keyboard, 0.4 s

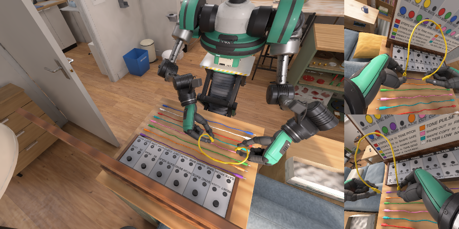R 94 476 317, 73 59 -36, -61 32 -72, 0, tips 14 37 124, 16 58 126, 7 44 66, -10 42 58, -21 41 53. L 188 474 262, -71 58 41, 27 -31 91, 0, tips 14 -35 124, 16 -56 126, 7 -44 66, -10 -42 59, -22 -41 54. Base. Camera 635, -6 73 68, 100 8 0

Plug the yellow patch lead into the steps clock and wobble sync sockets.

R> a9 f1 s61 k2 q5 j10 thumb 0 3 -1 index 0 -3 -1 middle 0 0 -2 ring 0 0 -1 little 0 1 -1 L> a44 s38 k10 e8 l1 thumb 0 -2 0 index 0 1 0
